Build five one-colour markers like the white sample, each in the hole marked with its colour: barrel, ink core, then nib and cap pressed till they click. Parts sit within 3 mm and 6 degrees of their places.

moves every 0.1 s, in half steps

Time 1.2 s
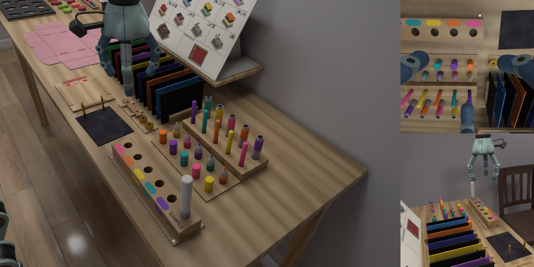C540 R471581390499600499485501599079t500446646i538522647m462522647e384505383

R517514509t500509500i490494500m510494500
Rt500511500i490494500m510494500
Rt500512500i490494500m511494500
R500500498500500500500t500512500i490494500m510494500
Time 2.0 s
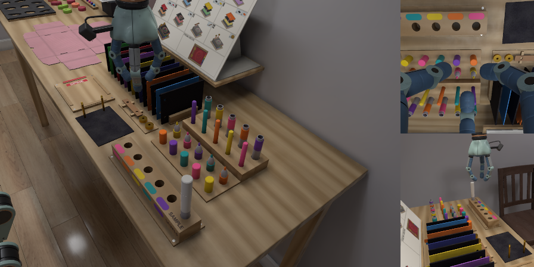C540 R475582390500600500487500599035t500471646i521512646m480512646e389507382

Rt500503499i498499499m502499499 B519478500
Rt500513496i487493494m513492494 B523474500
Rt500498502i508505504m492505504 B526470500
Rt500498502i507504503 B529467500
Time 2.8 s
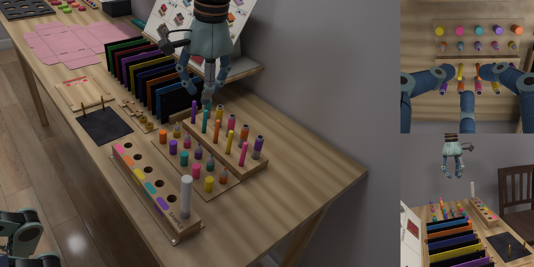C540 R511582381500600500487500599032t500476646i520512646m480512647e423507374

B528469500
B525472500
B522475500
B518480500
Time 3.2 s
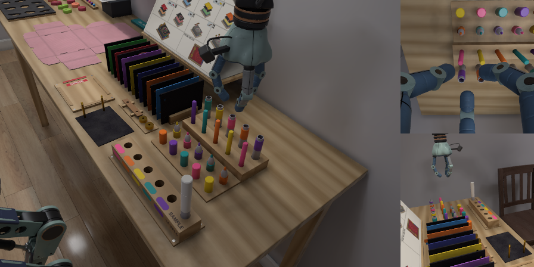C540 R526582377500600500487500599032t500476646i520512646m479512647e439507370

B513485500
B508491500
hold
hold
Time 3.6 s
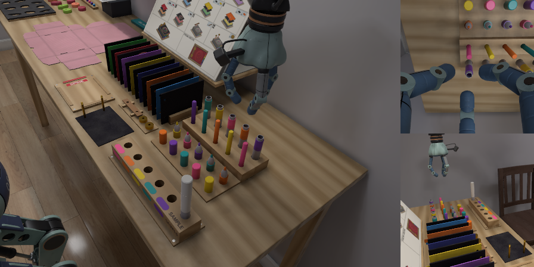C540 R531582376500600500487500599032t500476646i520512646m479512647e445507368

hold
hold
hold
R523504518
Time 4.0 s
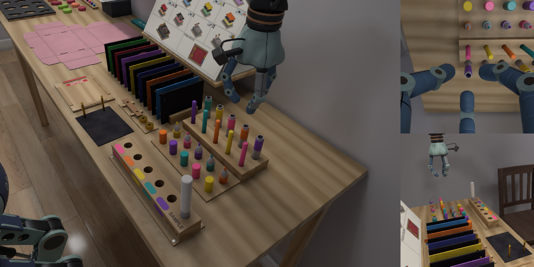C540 R531582377500600500487500599032t500476646i520512646m479512647e445507368

R545512537
R555536544
R555560540
R542578531
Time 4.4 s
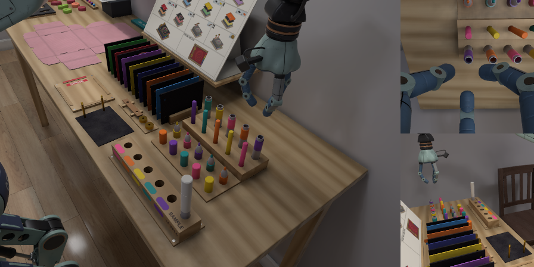C540 R542591386500600500486500599032t500476646i520512646m479512647e455523372

R528590522
R513580509
R506562504
R502536502
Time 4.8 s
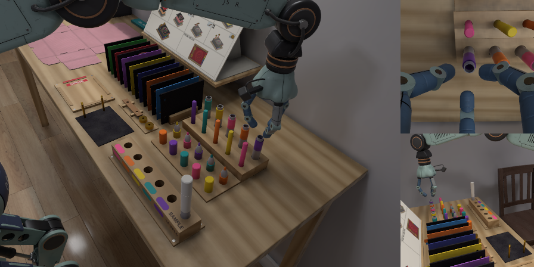C540 R545607388500600500487500599032t500476646i520512646m479512647e460534373

R500512502
hold
hold
R500518502
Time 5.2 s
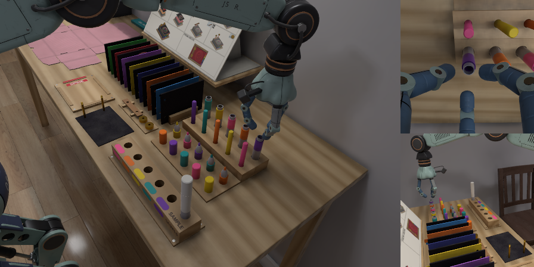C540 R545608388500600500487500599032t500476646i520512646m479512647e460534374

R500540504
R500552504
R500552500t500505500i497498500m504498500
R500534500
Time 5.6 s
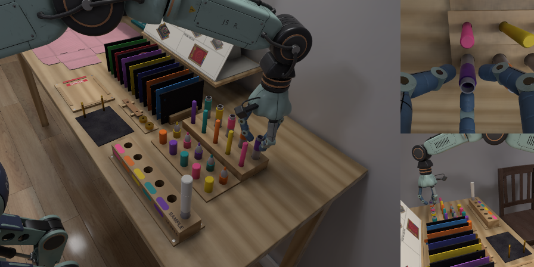C540 R545619389500600500486500599028t500478646i519511646m481511647e461537374

R500516500t500505500i496498500m504498500
Rt500505500i496498500m505497500
Rt500505500i496498500
Rt500505500i496498500m505497500
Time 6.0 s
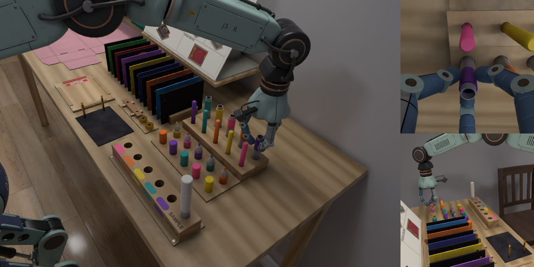C540 R545620389500600500486500599018t500484647i515509647m485508647e461538374

Rt500499500i501500500m505497500
R500496500t500502499i497498498m504498498
R500478500t500507496i491495495m508496495
R500456500t500509496i489494495m508495495
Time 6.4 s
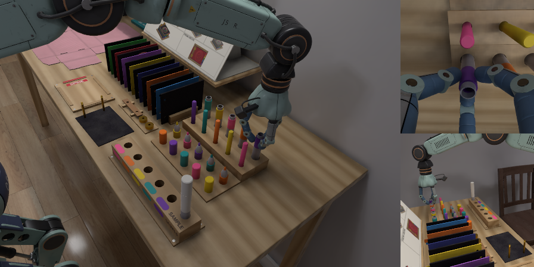C540 R545616389500600500487500599015t500485646i515509646m488507646e461537374

R500426500
R498404498
R485400489
R470410478
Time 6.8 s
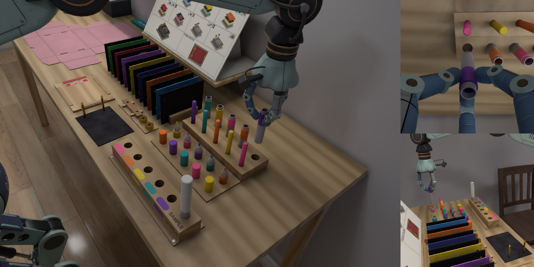C540 R543597387500600500487500599015t500485646i515509646m488507646e458530373

R445434460
R424464443
R411486436t500508497i490493495m508496496
R411496436t500509496i489492494m510495495
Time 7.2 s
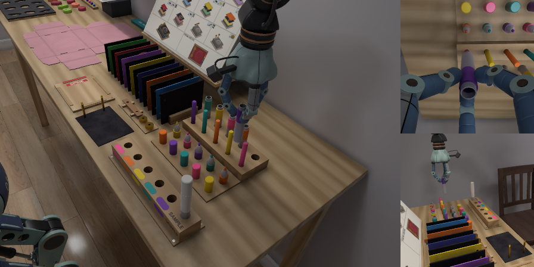C540 R526590375501600500486500599015t500485646i515509646m488507646e445507369

R414504438t500510495i488491493m511494494
R413510436i487491492m512494493
R416518438t500510495
R418526440m511494494
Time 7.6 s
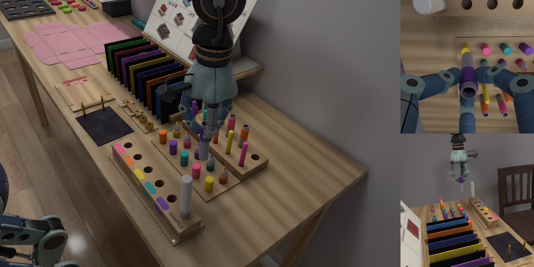C540 R508593361501600500487500599014t500485646i515509646m488507646e431494364

R422544443i487491493
R432558449
R456564467
R477562484
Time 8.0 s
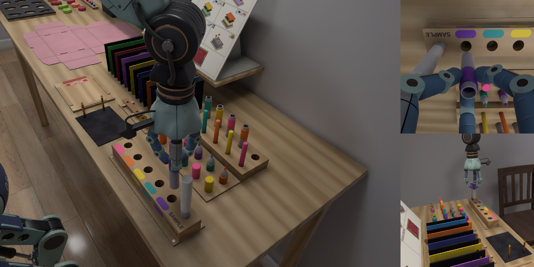C540 R495605352500600500487500599014t500485646i515509646m488507646e426490361

R491540493t500509496i489491494m508495496
R498512498t500507497i491493495m506497497
hold
hold
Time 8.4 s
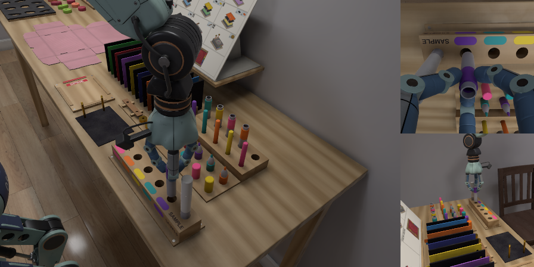C540 R495609351500600500487500599015t500485646i515508646m488507646e428492361

R504506498498500504500
R506514494
R506518496
R502518498500500502500
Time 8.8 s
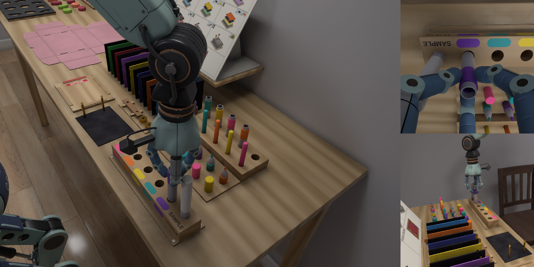C540 R496612350498600499486501599015t500485646i515508646m488507646e431493361

R500526500
R500536500
R500536500
R500528500
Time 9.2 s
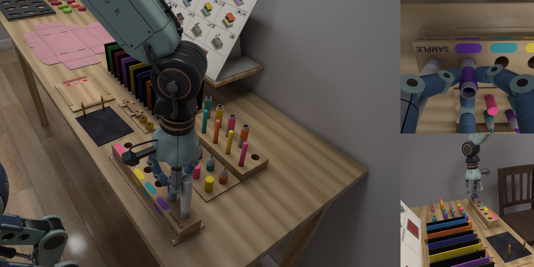C540 R496619350497600499486500599015t500485646i515508646m488507646e434496360

R500516500
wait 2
R500500500
Rt501506498i492494496m504497498
Rt500502499i497498499m501499499
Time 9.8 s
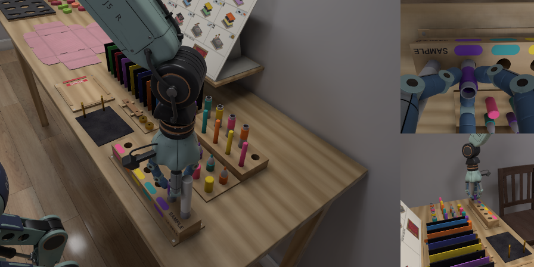C540 R496620350497600499486500599015t500485646i515508646m488507646e435497360

R500498500t500499500i501501500m499501500
R500496500t500497500i503502500m498502500
R500490500t500495500i504502500m496503500
R500464500t500492500i506503500m493504500
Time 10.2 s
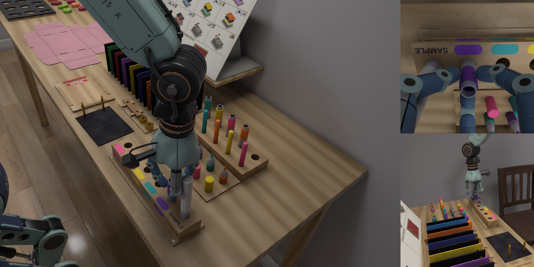C540 R496619350497600499486501599021t500482647i518510646m486509646e435497360

R500432500t500494500i503502500
R502408502t500497500
R509402509
R533432538500500500500
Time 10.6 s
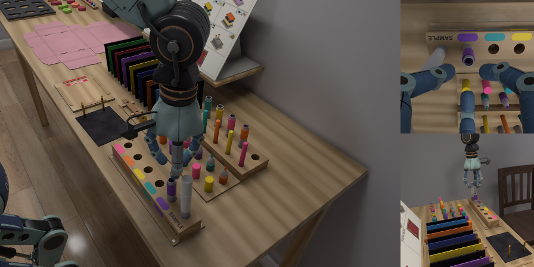C540 R496601351498600499487501599032t500476647i521512646m480512646e426490361

R557472568
R572494583500500500500
R576500585
R574500585502500498500
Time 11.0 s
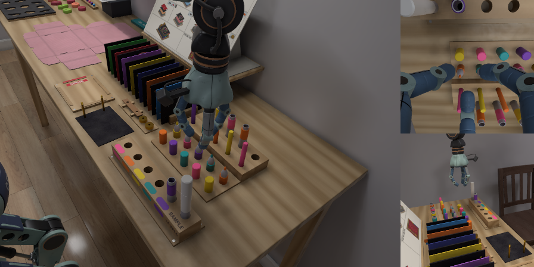C540 R510597367498600499486501599032t500476647i521512646m480512646e434496366

R572502583
R572508583
R574514583
R572524581502500496500
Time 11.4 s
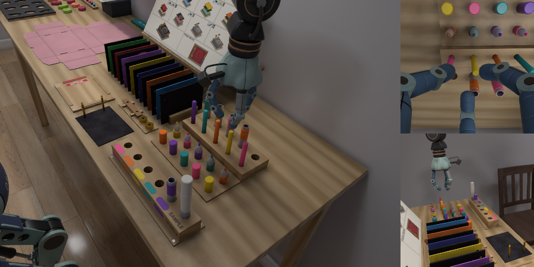C540 R526598386498600499486501599032t500476647i521512646m480512646e446510373

R563536574
R548552555
R530558532
R513538515
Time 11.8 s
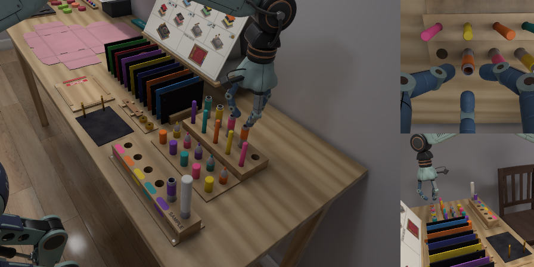C540 R537608398499600500486500599032t500476647i521512646m479512646e455526379

hold
hold
hold
R500512498
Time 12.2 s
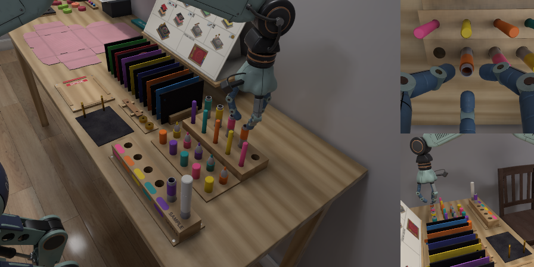C540 R537610399500600500486500599032t500476647i521512646m480512646e455526379

R500526498
R498540498
R500546500t500505500i496497500m504498500
R500534500
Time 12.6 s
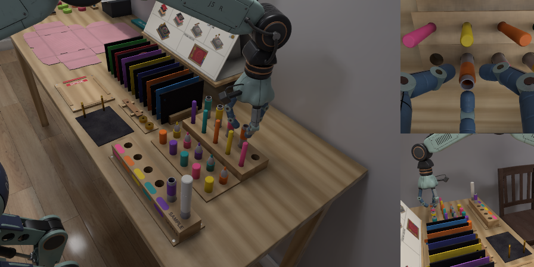C540 R537617398500600500487500599030t500477647i520512646m480512646e456529379

R500516500t500505500i496497500m504498500
Rt500505500i496498500m504497500
Rt500505500i496498500
Rt500505500i496498500m504497500
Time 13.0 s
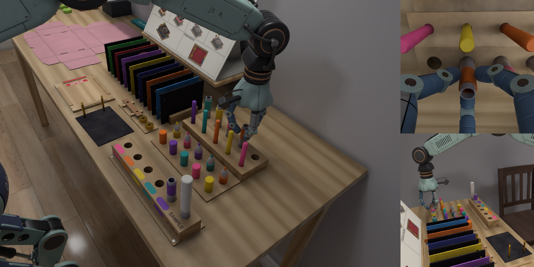C540 R537619398500600500486500599019t500484647i515509647m485509647e457529379

Rt500501500i499500500m504497500
R500498500t500504498i495497498m505497498
R500482500t500508495i490494494m509495494
R500460500i489494494
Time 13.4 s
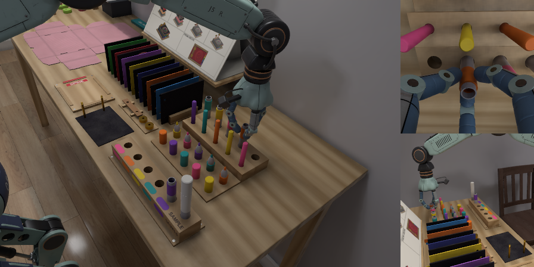C540 R537618398500600500486500599016t500485646i515508647m486508647e456529379

R500430500
R498412500t500507497
R490404497i491494495m509495496
R476410494i490494495
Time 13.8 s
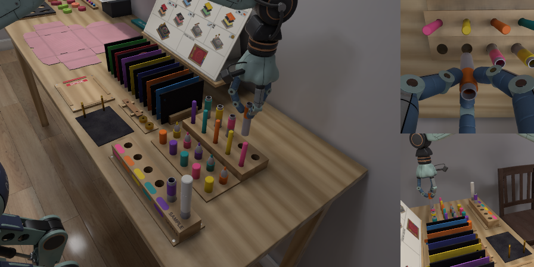C540 R536601398500600500487500599015t500485646i514508646m486508646e453522378

R447432486
R420460477
R404478475t500508497i489494494m510495495
R402490475t500509496i487493493m512494494
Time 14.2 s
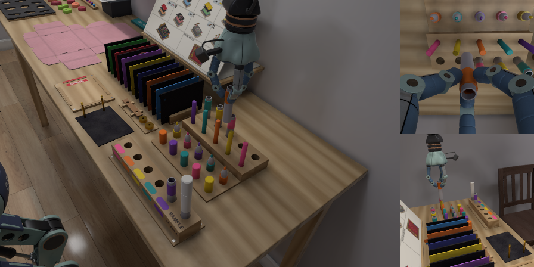C540 R520590394501600500487500599015t500485646i514508646m486508646e439503376

R402498473t500510495i486492492m513493493
R402504473
R402508473
R404512473t500509496
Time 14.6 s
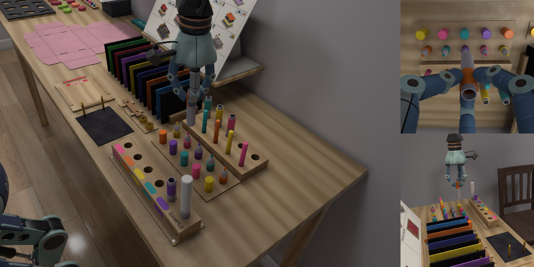C540 R499591388501600500487500599015t500486646i514508646m486508646e423489373

R404520475
R406528474
R416542476
R426556479
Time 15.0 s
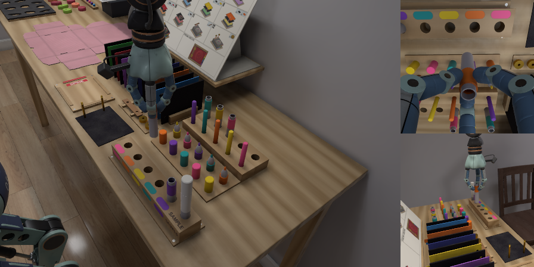C540 R479597382501600500487500599015t500486646i514508646m486508646e410483370

R453562487
R474558494
R490536499
hold
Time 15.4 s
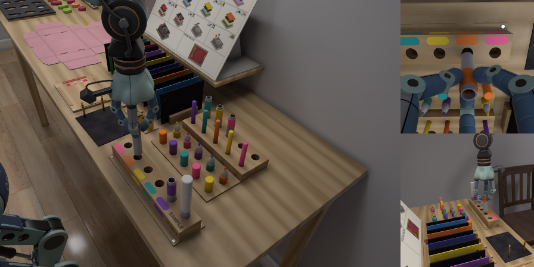C540 R472609380500600500487500599015t500486646i514508646m486508646e412484371

R500500500
hold
hold
R500506496502500502500
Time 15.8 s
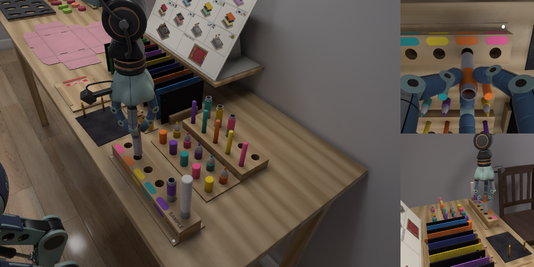C540 R472609380500600500486500599015t500486646i514508646m486508646e412484371

R500510494
R500514494
R500518498
R498528500
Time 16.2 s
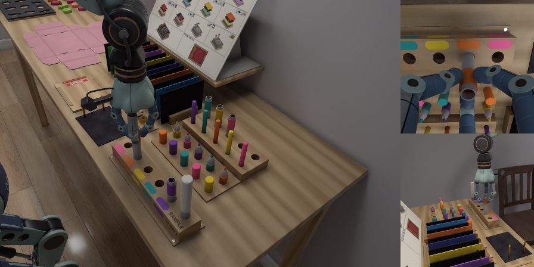C540 R472612379499600501487499599015t500486646i514508646m486508646e415485371

R500536502
R500536500
R500528500i486493492m513494493
R500516500
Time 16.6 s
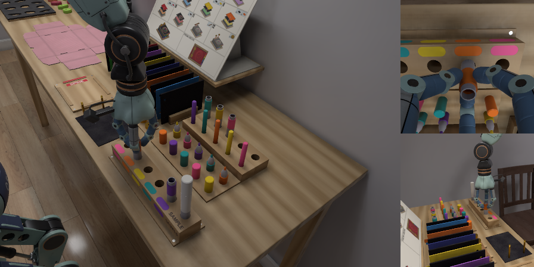C540 R471619379499600501487499599015t500486646i514508646m486508646e420488372

hold
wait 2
Rt500505498i493496497m507497497
R500498500t500500499i499500500m501500500
R500496500t500498500i502501500m498501500
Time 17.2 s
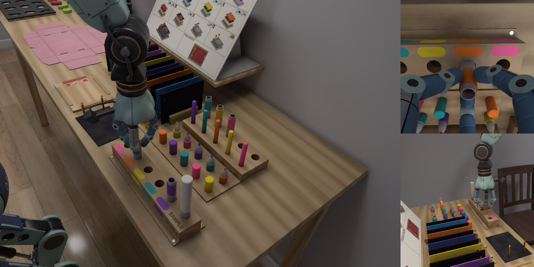C540 R472619379499600501487499599016t500485646i515508647m486508646e420488372

R500492500t500496500i503502500m496502500
R504470504t500492500i506503500m494503500
R515450511i505503500m494503500
R540454531m497502500
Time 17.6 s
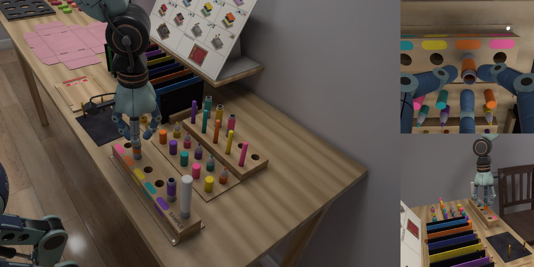C540 R473613380499600501487499599029t500478646i519511647m481511646e417486371

R566470550
R578488561
R580498561
R578500561
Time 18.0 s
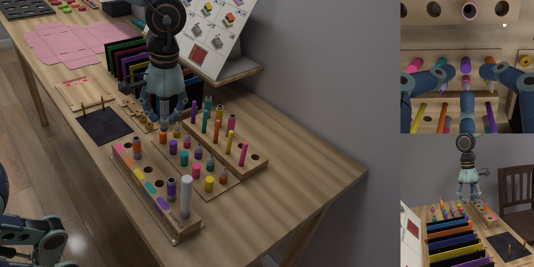C540 R488609392499600501486499599032t500476646i521512646m480512646e425491376

R578500561500500498500
R578500561
R578502561
R578502561
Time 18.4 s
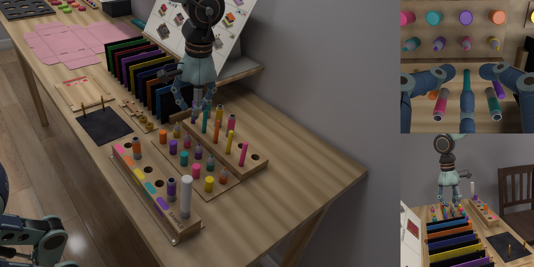C540 R505609406499600500486500599032t500476646i521512646m480512646e436502382

R578500559500500498500
R568500551
R553502540
R530500522
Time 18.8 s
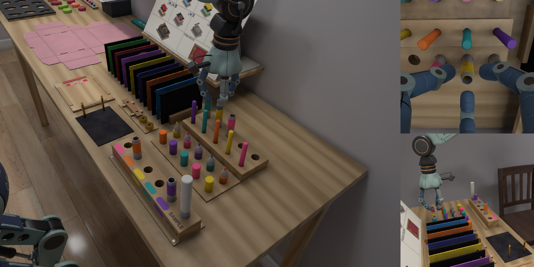C540 R520609417499600500487500599032t500476646i521512646m480512646e445515387

hold
R500498500
hold
hold
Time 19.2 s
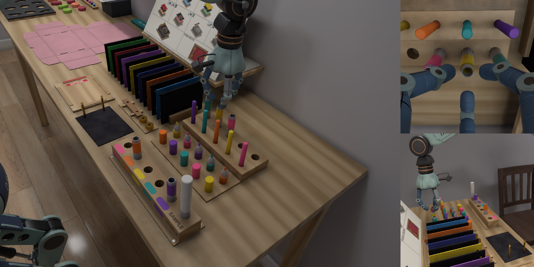C540 R521609418500600500486500599032t500476646i521512646m480512646e446516388

R500514500
R500528500
R500542502
R500548500t500504500i496498500m503498500
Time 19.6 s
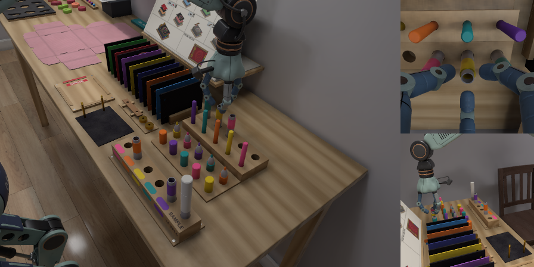C540 R521615418500600500486500599032t500476646i521512646m480512646e447518388

R500534500
R500516500t500504500i496498500m503498500
Rt500504500i496498500m503498500
R500502500t500504500i496498500m503498500
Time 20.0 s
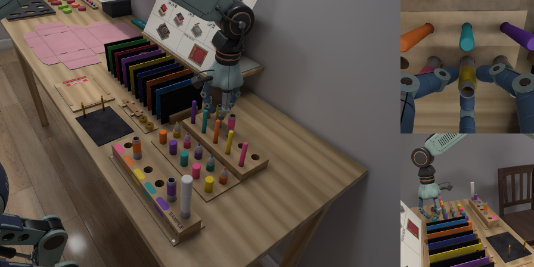C540 R521619418500600500486500599023t500481646i517510647m483510646e448520389

Rt500504500i496497500m503498500
Rt500504500i496497500m504498500
R500496500t500499500i500500499m504498500
R500478500t500501500i498498499m501500500
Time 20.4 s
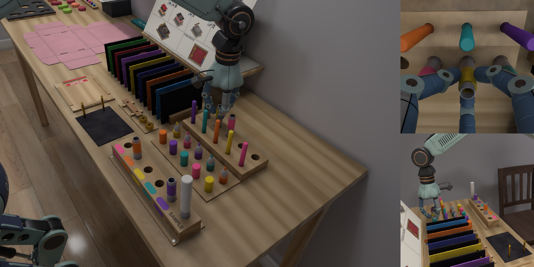C540 R521619418500600500486500599018t500483647i515509647m486508647e448520389

R500454500t500505498i492495496m505497497
R500424500t500509496i488493494m508495495
R496404498
R487400485i490494495
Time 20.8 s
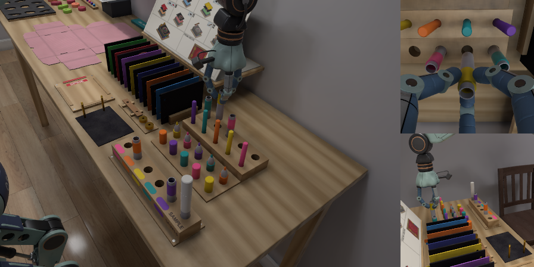C540 R521604418500600500486500599015t500484646i513508646m487508646e445514387

R474412470
R454438447
R437466428
R428486419
